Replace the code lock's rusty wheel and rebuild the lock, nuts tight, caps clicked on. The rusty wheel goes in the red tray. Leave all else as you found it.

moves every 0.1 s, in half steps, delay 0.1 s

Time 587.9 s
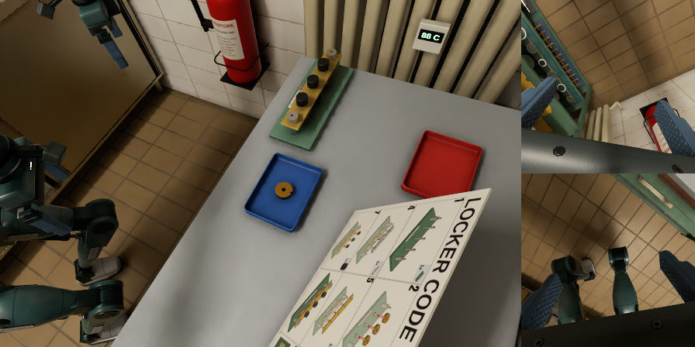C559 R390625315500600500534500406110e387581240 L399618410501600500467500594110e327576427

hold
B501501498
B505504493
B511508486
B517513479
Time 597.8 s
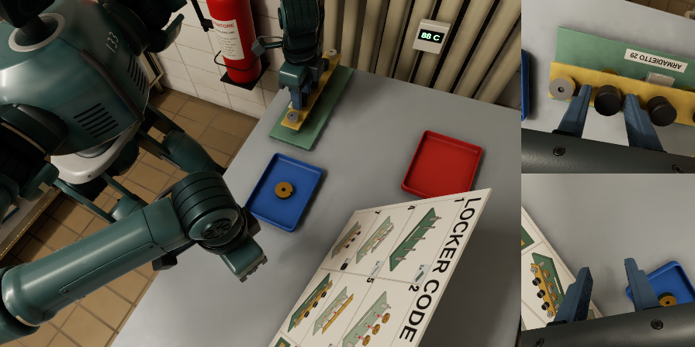C559 R473636289500600500436500577038e404580258 L503645382500600500548500588028e488587455

hold
hold
hold
L500488500
L500468500
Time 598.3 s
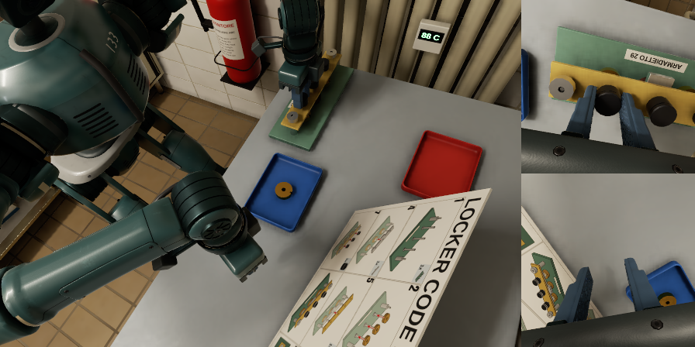C559 R473636289500600500436500577038e404580258 L503644382500600500548500588027e488587455

R500500500 L509452497e496474494
L525456487
L546480475
L564518464
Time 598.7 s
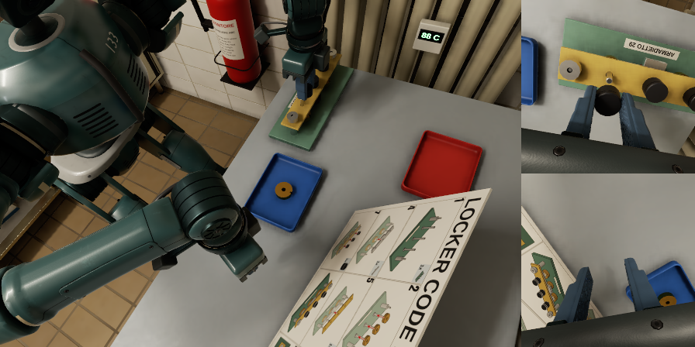C559 R473636289500600500436500577038e404580258 L507636380500600500548500588027e488583454

L567556462
L555582471
L538590481
L520582490e509530484
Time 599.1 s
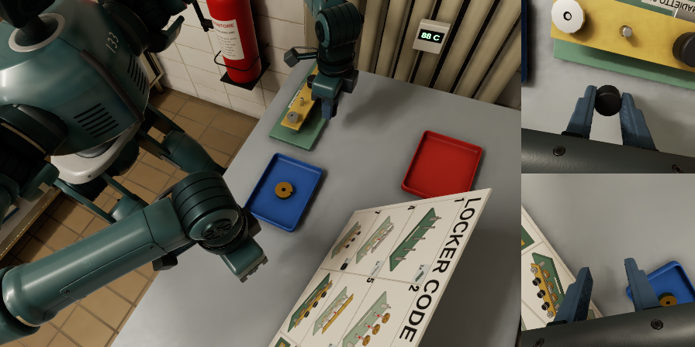C559 R473636289500600500436500577038e404580258 L520649373499600501548500588027e493587443

L508566496e504518493
L501548498e503516499
L500528500
L500512500
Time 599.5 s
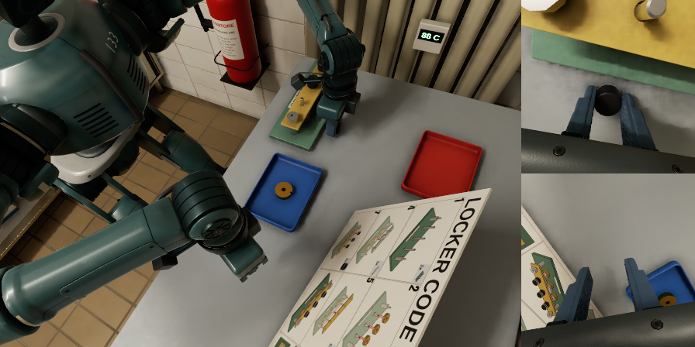C559 R473636289500600500436500577038e404580258 L521662372500600500548500588027e494593441

hold
hold
L500500500
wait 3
L500500500500500500513
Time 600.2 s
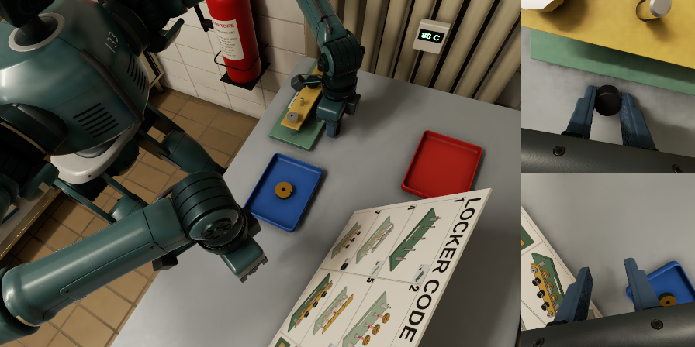C559 R473636289500600500436500577038e404580258 L521662372500600500548500588027e494593441

hold
hold
hold
hold
L500484500
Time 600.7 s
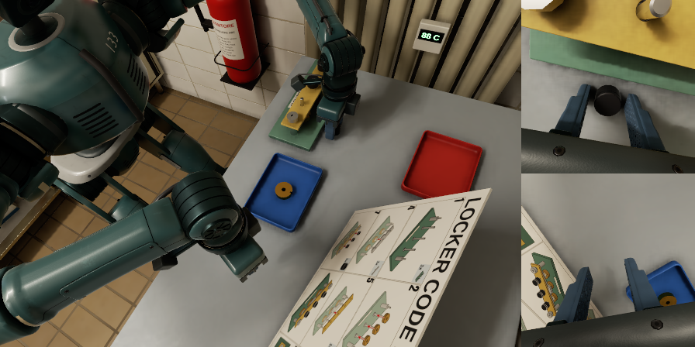C559 R473636289500600500436500577038e404580258 L521662372500600500548500588040e494593441

L500462500
L498436508
L492418518
L481414540
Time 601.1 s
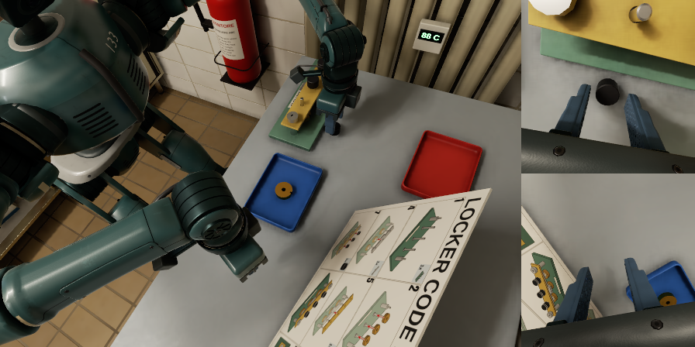C559 R473636289500600500436500577038e404580258 L521654372500600500548500588040e494590442

L470426562e472470567
L465448577e467482578
L461470582e463498583
L469502566e470512566
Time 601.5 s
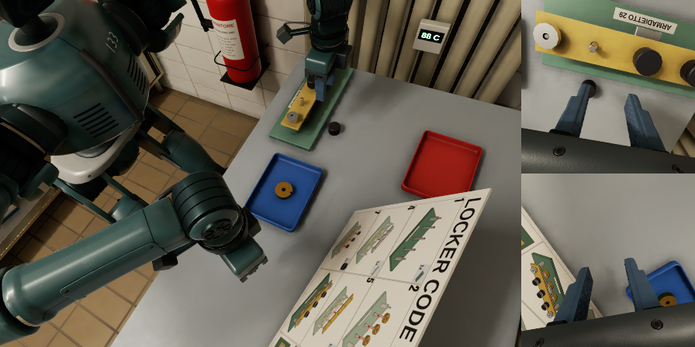C559 R473636289500600500436500577038e404580258 L515638385500600500548500588040e488585455

L478526541499500502500e480514544
L489538522e491516522
L498536508
L500524500
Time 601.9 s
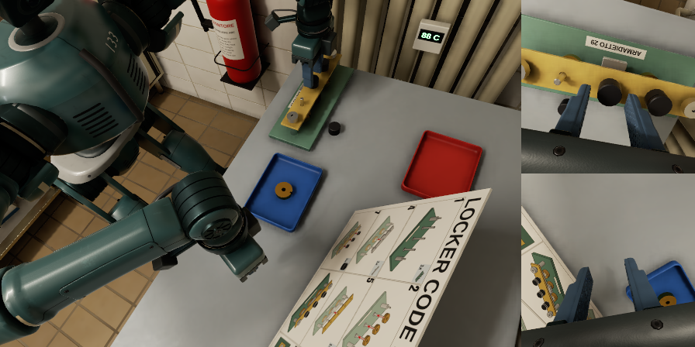C559 R473636289500600500436500577038e404580258 L511642395500600499548501588040e483588465

hold
hold
hold
L500500500500500500460
hold
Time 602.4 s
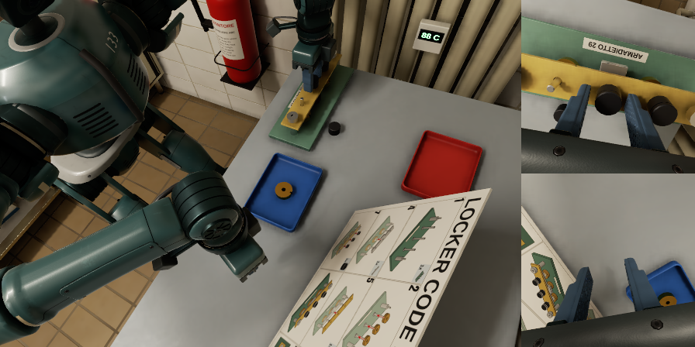C559 R473636289500600500436500577038e404580258 L511645395500600500548500588040e484589465

hold
hold
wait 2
L500492500
L500472500
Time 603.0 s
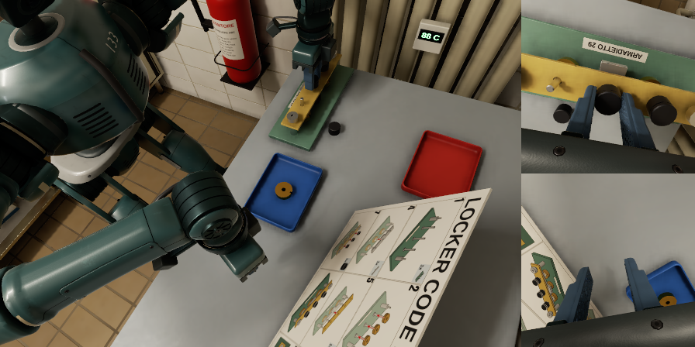C559 R473636289500600500436500577038e404580258 L511645395500600500548500588027e484589465

L507454498
L523456488
L541474477
L561510467
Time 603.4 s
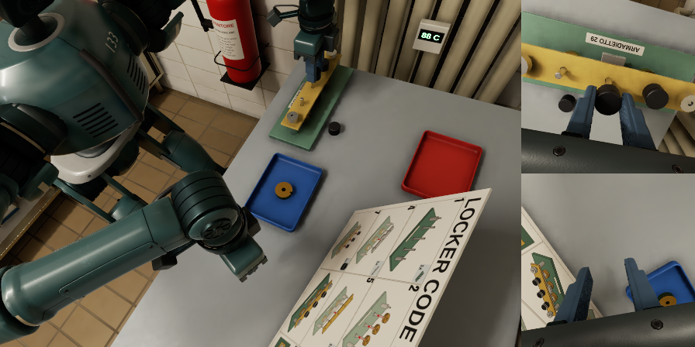C559 R473636289500600500436500577038e404580258 L513637394500600499548501588027e484586464

L568548463501500498500
L558576468e526520452
L540588479e520526464
L523586488e512528481
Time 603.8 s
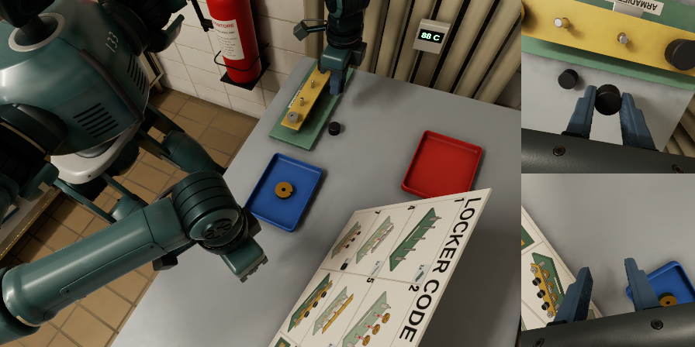C559 R473636289500600500436500577038e404580258 L525645387499600500548500588027e490588453

L510572495e507526492
L503550499
L499532502
L499514502
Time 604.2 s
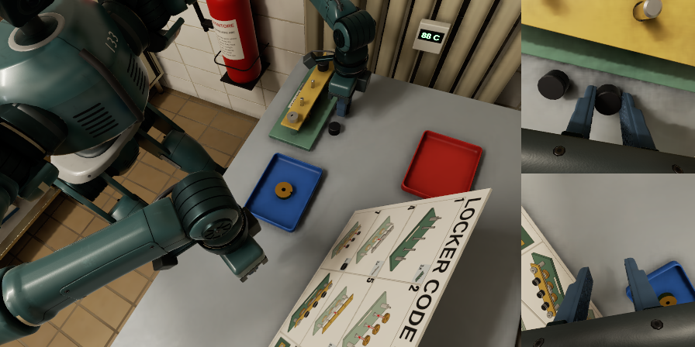C559 R473636289500600500436500577038e404580258 L529660385500600500548500588027e492594450

hold
hold
L500500500
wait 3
L500500500500500500513
hold
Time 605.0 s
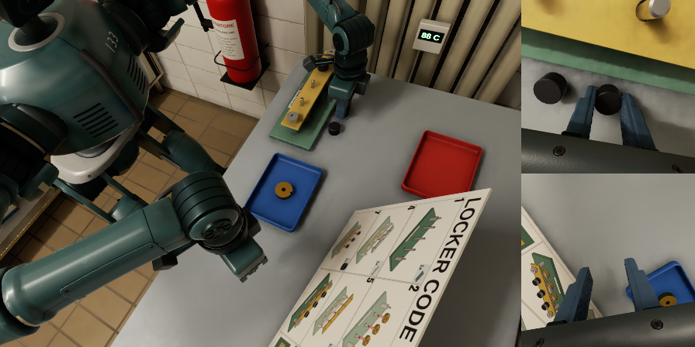C559 R473636289500600500436500577038e404580258 L528662385500600500548500588027e492594450

hold
hold
L500496500
L500478500
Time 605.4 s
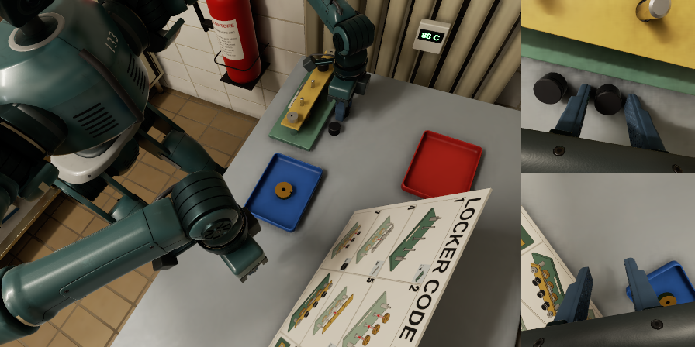C559 R473636289500600500436500577038e404580258 L528662385500600500548500588040e492594450

L499456502
L494430511
L488414524
L479416546
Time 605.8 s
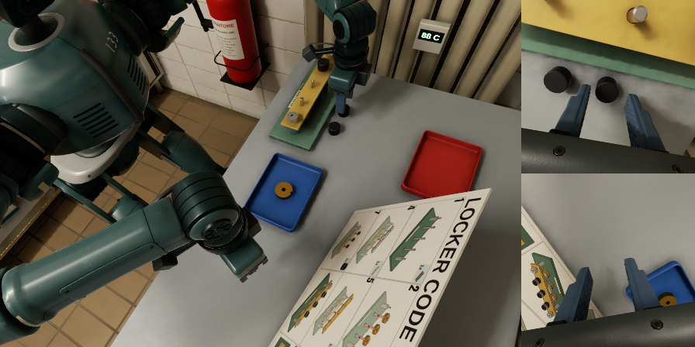C559 R473636289500600500436500577038e404580258 L528653386500600500548500588040e491591451

L470432568e465476564
L462456578
L462480578
L473510559
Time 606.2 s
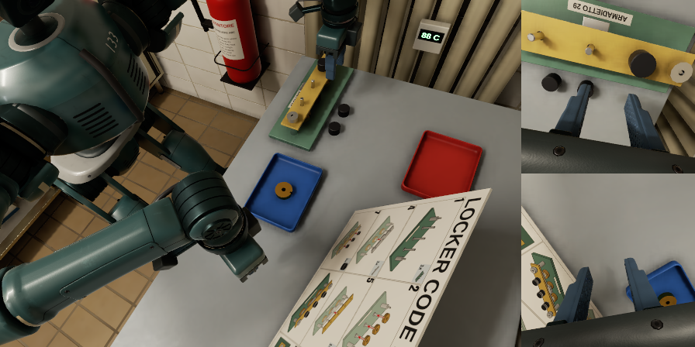C559 R473636289500600500436500577038e404580258 L522638399501600500548500588040e484587464

L482532536
L491538516
L499532504
L500518500
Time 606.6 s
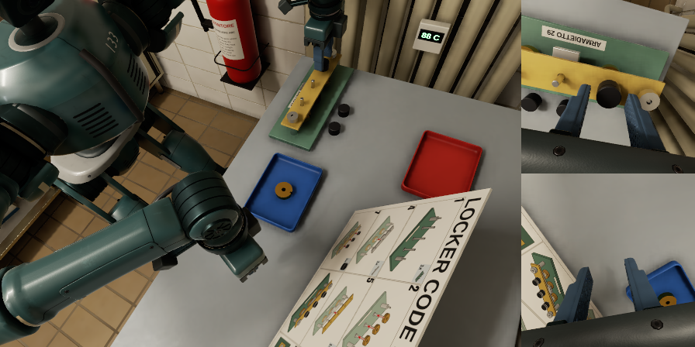C559 R473636289500600500436500577038e404580258 L518642408500600500548500588040e479591473

hold
hold
hold
L501500498500502500460
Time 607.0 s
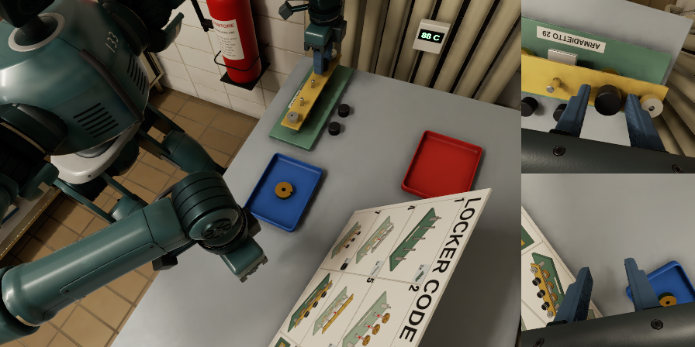C559 R473636289500600500436500577038e404580258 L518645408500600500548500588040e479592473

hold
hold
hold
L500496500
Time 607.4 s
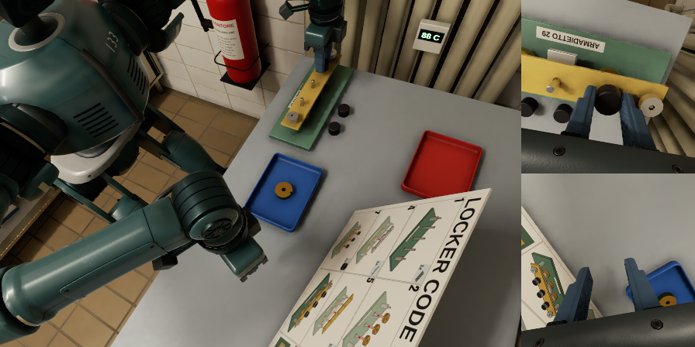C559 R473636289500600500436500577038e404580258 L518645408500600500548500588027e479592473

L500480500
L505462497
L520460490
L540476479
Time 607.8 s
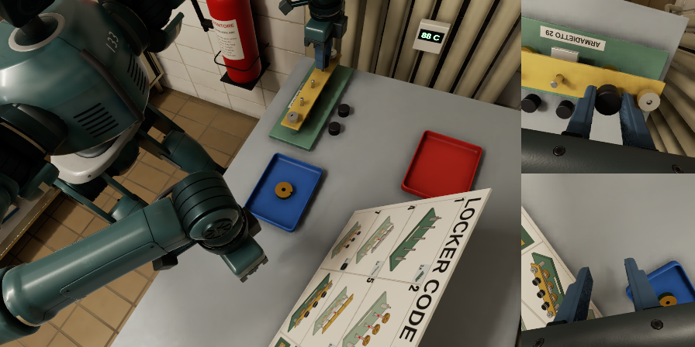C559 R473636289500600500436500577038e404580258 L518641408500600500548500587027e479591472

L560508469
L570538464e535496442
L560566469
L541582477
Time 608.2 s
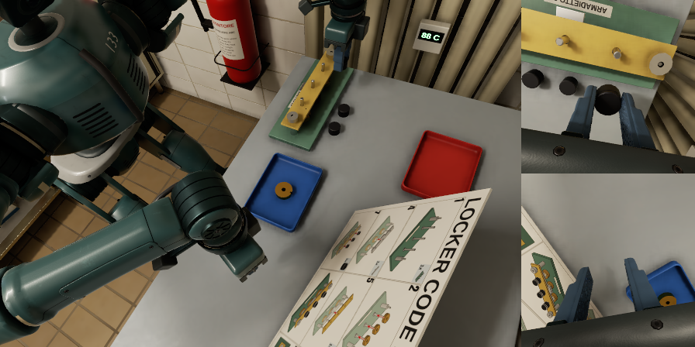C559 R473636289500600500436500577038e404580258 L529641402499600500548500587027e485589463

L523582488
L512570495
L503552499
L500534500
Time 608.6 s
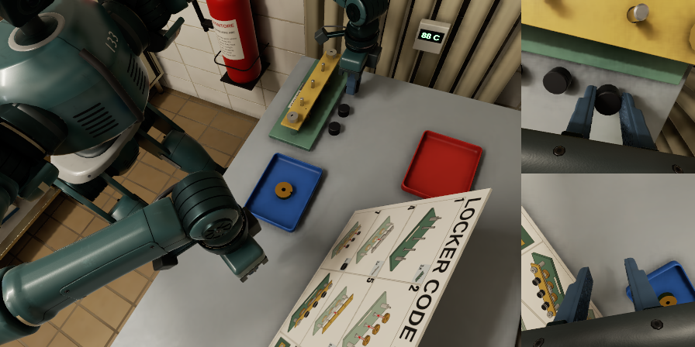C559 R473636289500600500436500577038e404580258 L536657398500600500548500587027e489594457

L499516502
hold
L500504500
hold
L500500500
hold
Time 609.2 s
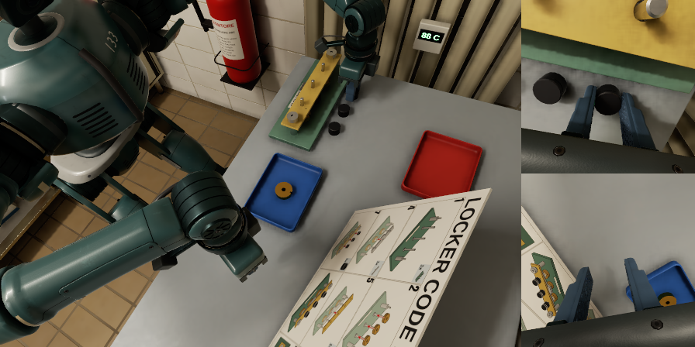C559 R473636289500600500436500577038e404580258 L536662398500600500549500587027e489596457

hold
hold
L500500500500500500513
hold
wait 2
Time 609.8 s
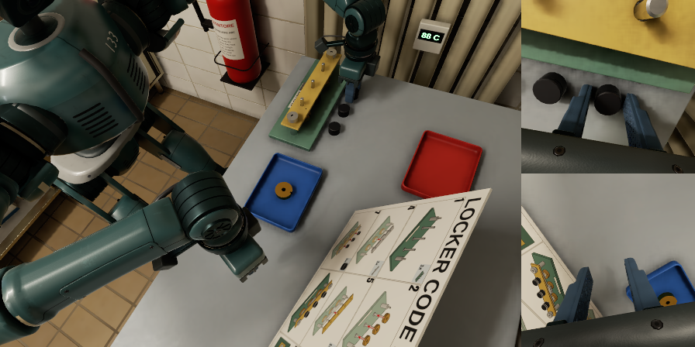C559 R473636289500600500436500577038e404580258 L536662398500600500548500587040e489596457

R501500503500502500500 L500498500
R506498521500506500500 L500484500
R513496544500512500500 L500466500
R521494572500518500500 L499460502500508500500
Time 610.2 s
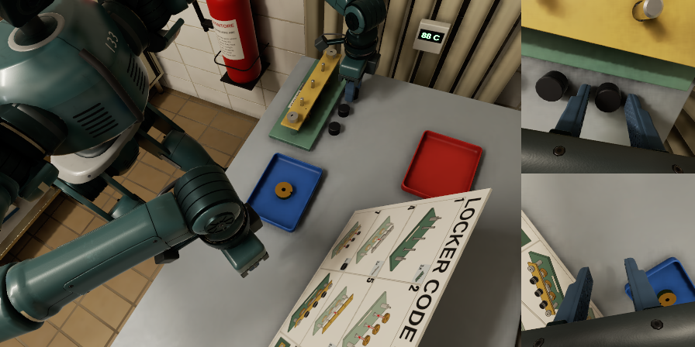C559 R474635292500600500439500579038e405580258 L536659398500600500548500587040e489595457

R527492593500524500500 L499462502500518500500
R530492604499526502500 L498460506500528500500
R532492605500528500500 L495456509500534500500
R531494607500528500500e558480569 L491456514500536500500
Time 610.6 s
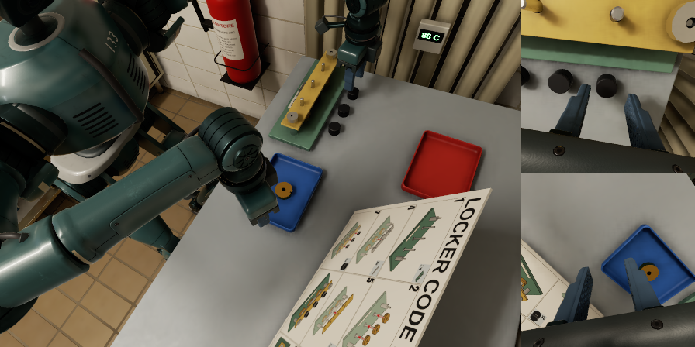C559 R480634312499600500454500589038e416577267 L535650399500600500561500579040e489593458

R532494609500528500500 L490456518500538500500
R533496607500528500500 L488462524499538502500
R533496607501528498500 L485464527499538502500
R531498607501526498500 L481468532500538500500
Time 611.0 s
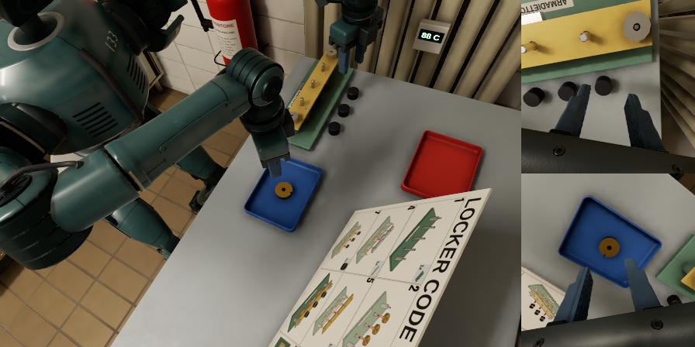C559 R487633335499600499474500597038e429574284 L533641404500600500581500559040e486591462

R531498607501526498500 L478472535500538500500
R532502605500528500500 L478478537500538500500e477494533
R530506602500528500500 L477484539500538500500
R526514590501524498500 L477488539500536500500
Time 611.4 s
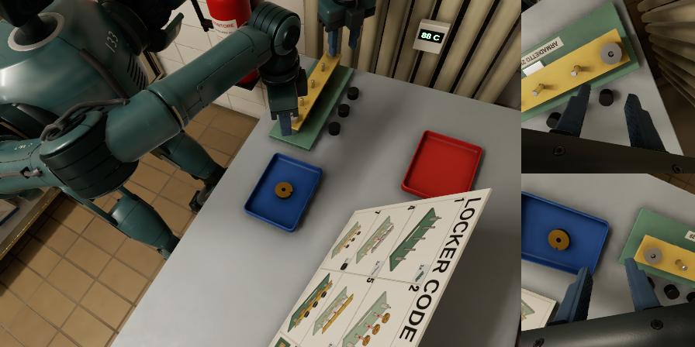C559 R495633361499600499497501600038e440576310 L528635413500600500596500529040e480590471

R520520569501518498500 L480496538499532502500
R513526538503510499500 L485504529499528502500
R506528513 L490512518500520500500
R502520501500502500500 L493520508500512500500
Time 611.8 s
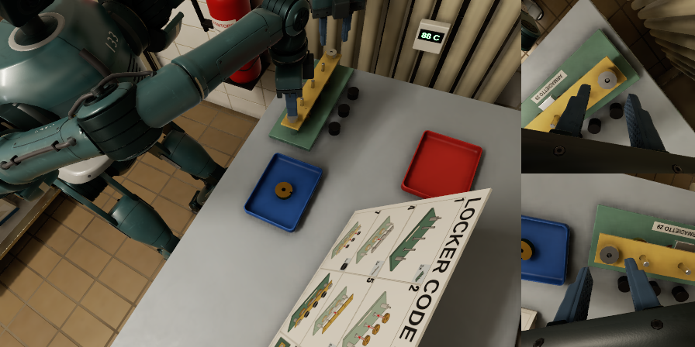C559 R497637371500600500506500600038e442579320 L524635419500600499599500510040e477592475

L497524501
L500518500
R501500498
hold
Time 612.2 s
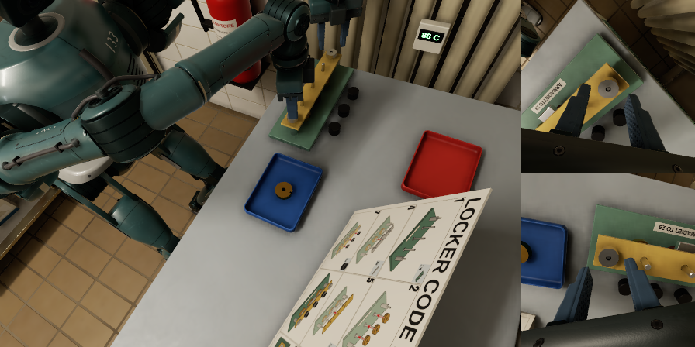C559 R497639371499600500507500600038e442580320 L524639419500600499600500507040e476593477

hold
R497520501 L500504500500508500497
R494540504501502498500 L500510500500516500497
R497544503501504498500 L500518500500524500500
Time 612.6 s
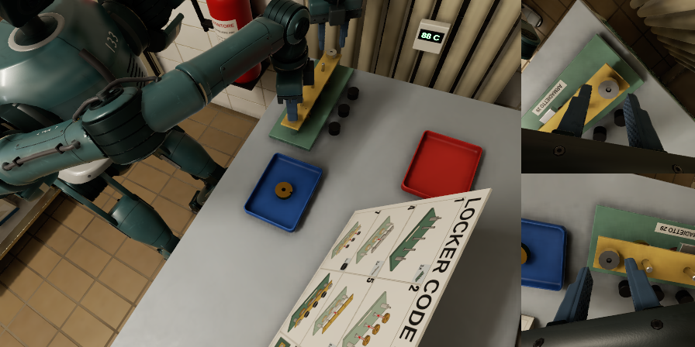C559 R497642371500600500507500600038e442581320 L524640419500600500600500503037e476594477

R497536501500504500500 L498524499500530500500
R500520500 L498524499500532500500
R500506500 L500520500500528500500
L500516500500520500500
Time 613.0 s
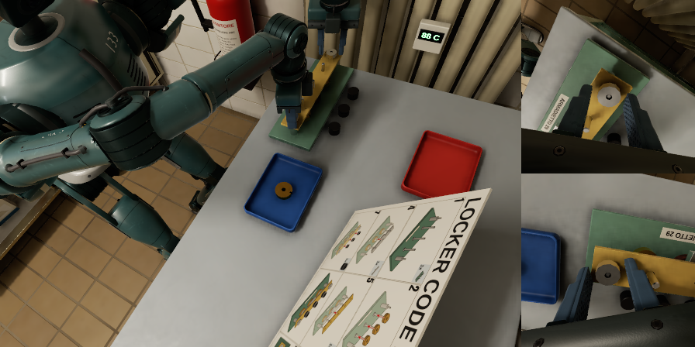C559 R497648371500600500509500600038e443584319 L524645419500600500598500481037e476595477

L500510500500512500500
L499506502500506500500
hold
L500500500
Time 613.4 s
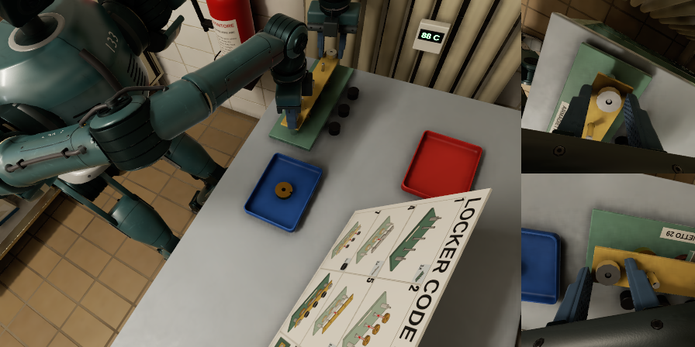C559 R496648371500600500509500600038e443584319 L524647419500600500596500473037e476596477

hold
R500500500500502500462 L500500500500500500463
L500500500
R500500500500500500500
L498500499500500500500
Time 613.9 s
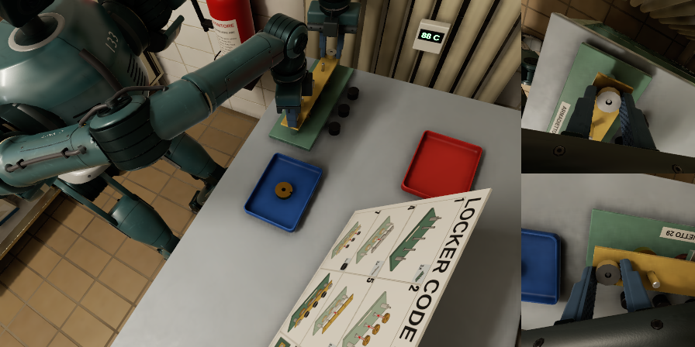C559 R497648371500600500510500600024e443584319 L524647419500600500596500473025e476596477

R500500500500492500500 L498500499500492500500
R500500500500456500500 L498500499500458500500e501492498
R500500500500418500500 L498500499502420501500
R500500500500402500500 L499500502502402501500
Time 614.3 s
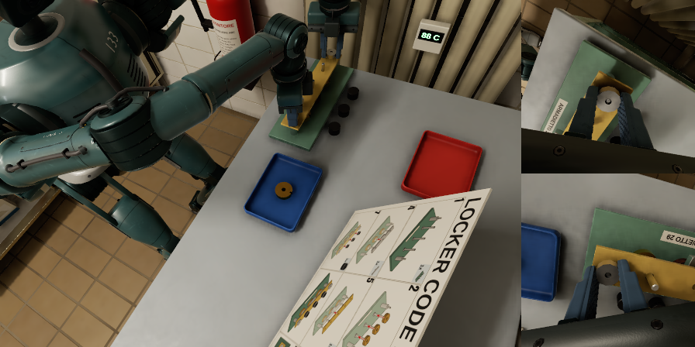C559 R497648372500600500496500600023e443584319 L524647419500600500599500486024e476595477

R500500500500398500500 L497500501502398501500
R501500498500398500500 L497500501501398503500
R501500498500398500500 L497500501501398503500
R501500498500398500500 L497500501501396503500e501494498
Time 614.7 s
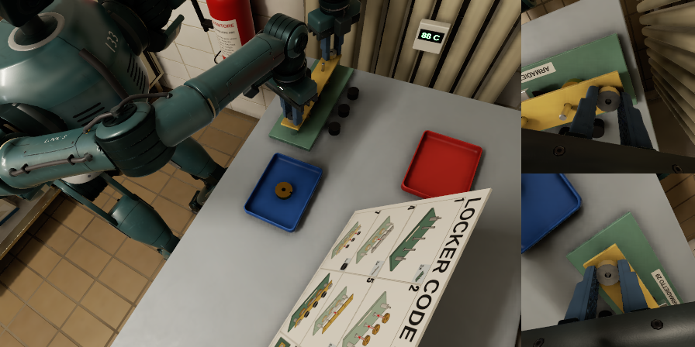C559 R496648372500600500429500570023e444587318 L524647419501600500582500557023e476595477

R501500498500396500500 L497500501501396503500
R501500498500396500500 L497500501501396503500
R501500498500398500500 L496500501501398503500
R501500498500396500500e500502500 L496498501502396501500e500496500
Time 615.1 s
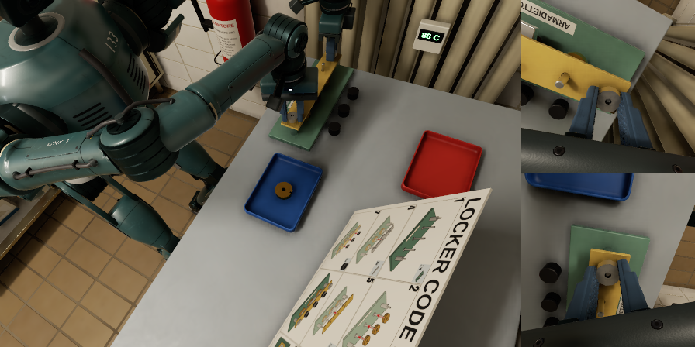C559 R496648372500600500400500500023e444589317 L524647419500600500520500598023e476595477

R501500498500398500500 L496498499502398501500
R503500499500398500500 L496500499501396503500
R503500499500398500500 L496500499501398503500
R503500499500398500500 L496500499501398503500e501492498
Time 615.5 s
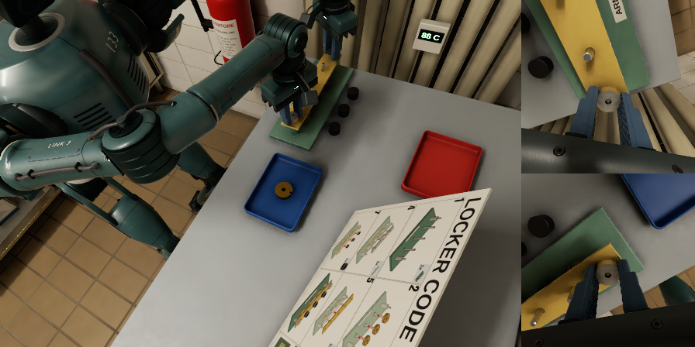C559 R496648372500600500428500430023e444590317 L524647419500600500446500584023e476595477

R503500499500398500500 L496500499501398503500
R503500499500398500500 L496500499501398503500
R503500499500396500500 L498500499501396503500
R503500499500396500500 L498500499501398503500
